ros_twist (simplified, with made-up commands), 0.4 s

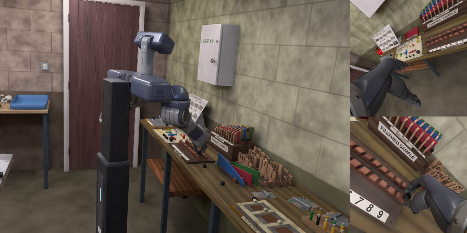R 516 211 70, 2 -1 -100, 100 -9 2, 13, tips 14 34 124, 24 62 125, 6 62 126, -10 43 56, -22 42 51. L 221 611 289, -1 0 -100, -97 -26 1, 96, tips 15 12 123, 21 -106 124, 4 -106 125, -13 -107 122, -28 -104 102. Base. Camera -587 -1375 710, 49 85 -22, 87 -48 7

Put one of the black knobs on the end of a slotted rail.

right_twist: {linear: {x: 0.001, y: -0.001, z: -0.012}, angular: {x: 0.07, y: -0.02, z: 0.00}}
right_gripper: {position: 0.000}
right_thumb: {thumb_x: 0.000, thumb_y: 0.000, thumb_z: 0.000}
right_index: {index_x: 0.000, index_y: 0.000, index_z: 0.000}
right_middle: {middle_x: 0.000, middle_y: 0.000, middle_z: 0.000}
right_ring: {ring_x: 0.000, ring_y: 0.000, ring_z: 0.000}
right_little: {little_x: 0.000, little_y: 0.000, little_z: 0.000}
left_twist: {linear: {x: 0.000, y: 0.000, z: 0.000}, angular: {x: 0.00, y: 0.00, z: 0.00}}
left_gripper: {position: 0.096}
left_thumb: {thumb_x: 0.000, thumb_y: 0.000, thumb_z: 0.000}
left_index: {index_x: 0.000, index_y: 0.000, index_z: 0.000}
left_middle: {middle_x: 0.000, middle_y: 0.000, middle_z: 0.000}
left_ring: {ring_x: 0.000, ring_y: 0.000, ring_z: 0.000}
left_little: {little_x: 0.000, little_y: 0.000, little_z: 0.000}
cmd_vel: {linear: {x: 0.000, y: 0.000}, angular: {z: 0.000}}
